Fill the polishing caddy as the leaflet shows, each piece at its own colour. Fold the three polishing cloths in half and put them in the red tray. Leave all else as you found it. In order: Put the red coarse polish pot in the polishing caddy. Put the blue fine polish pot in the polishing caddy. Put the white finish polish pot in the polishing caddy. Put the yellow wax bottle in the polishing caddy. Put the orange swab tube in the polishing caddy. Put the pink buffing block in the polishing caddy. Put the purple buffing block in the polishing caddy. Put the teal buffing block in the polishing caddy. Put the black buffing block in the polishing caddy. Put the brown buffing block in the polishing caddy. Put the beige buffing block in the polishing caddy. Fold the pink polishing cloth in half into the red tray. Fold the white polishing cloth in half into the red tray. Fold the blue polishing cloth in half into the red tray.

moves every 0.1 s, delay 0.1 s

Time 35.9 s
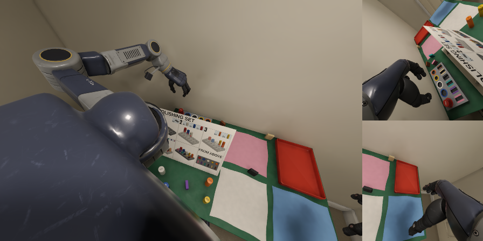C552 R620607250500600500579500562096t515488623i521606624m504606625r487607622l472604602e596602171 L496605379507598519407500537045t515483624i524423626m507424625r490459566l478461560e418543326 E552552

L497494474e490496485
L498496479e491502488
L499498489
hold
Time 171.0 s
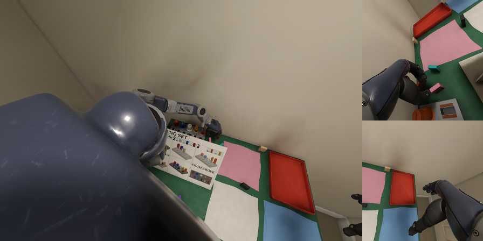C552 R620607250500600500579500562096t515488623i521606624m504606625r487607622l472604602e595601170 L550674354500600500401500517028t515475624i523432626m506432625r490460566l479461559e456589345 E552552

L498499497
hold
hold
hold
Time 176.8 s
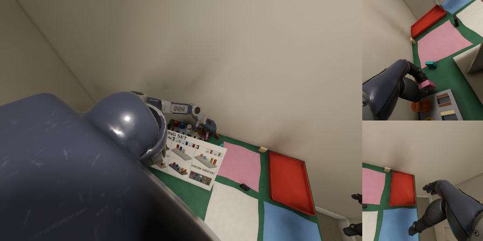C552 R620606250500600500579500562096t515488623i521606624m504606625r487607622l472604602e596601171 L541673355500600500403500522009t515468624i524444626m506443625r490458556l478458551e450590343 E552552

L470497508500509500500e486498494
L469498508500509501500
L470498508500507501500
L471499508500504500500
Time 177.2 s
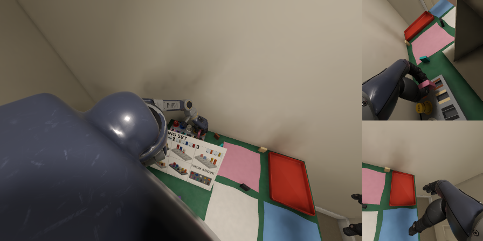C552 R620606250500600500579500562096t515488623i521606624m504606625r487607622l472604602e596601171 L528672359500600501406500535009t515468624i524444626m506443625r490458556l478458551e443589340 E552552

L472500508499502500500t503484495r500499500
L472500508
L472500508e488496494
L472499508
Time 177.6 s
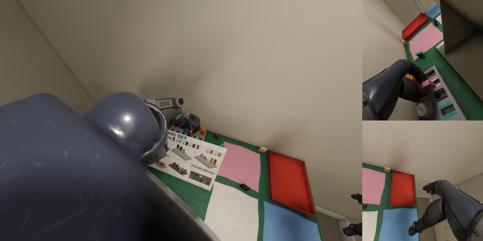C552 R620606250500600500579500562096t515488623i521606624m504606625r487607622l472604602e596601171 L515672363500600500407500538009t515468624i524444626m506443625r490457556l478458551e435589335 E552552

L473499509
L474500508
L475500507
L476500507
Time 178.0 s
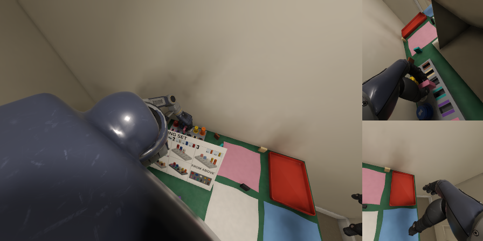C552 R620606250500600500579500562096t515488623i521606624m504606625r487607622l472604602e596601171 L504672367500600500407500538009t515468624i524444626m506443625r490457556l478458551e431589332 E552552

L478500507e495497497
L478500507e495496497
L480499506e496498497
L481500506e496499496
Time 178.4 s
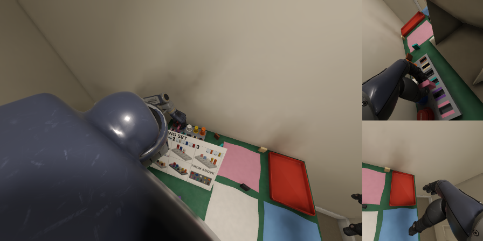C552 R620606250500600500579500562096t515488623i521606624m504606625r487607622l472604602e596601171 L495672370500600500407500538009t515468624i524444626m506443625r490457556l478458551e429589330 E552552

L482500505e497499498
L484500505e498499499
L485500505e498498498
L485500504
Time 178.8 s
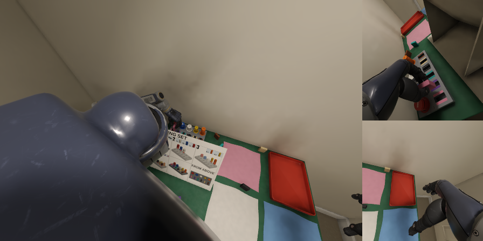C552 R620606250500600500579500562096t515488623i521606624m504606625r487607622l472604602e596601171 L487672373500600500407500538009t515468624i524444626m506443625r490457556l478458551e427588329 E552552

L486499504
L488499503m500506498
L492499502
hold
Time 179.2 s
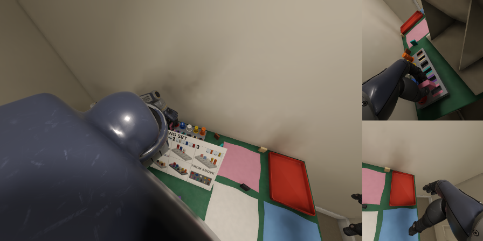C552 R620606250500600500579500562096t515488623i521606624m504606625r487607622l472604602e596601171 L482672375500600500407500538009t515467624i524444626m507443626r490457556l478458551e426588328 E552552

hold
hold
hold
L500503499
L500508499501499500500
